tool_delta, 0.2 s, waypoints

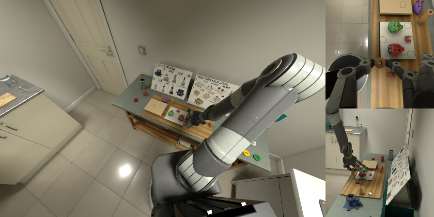R 197 787 457, -44 86 26, 49 -2 87, 24, tips 0 -25 176, 30 114 166, 0 23 178, -30 108 170. Base. Camera 907, 0 80 61, 100 0 0

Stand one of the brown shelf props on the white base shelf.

R572510552498500504485t500504498i500500500m500492497r500506496 B500500500
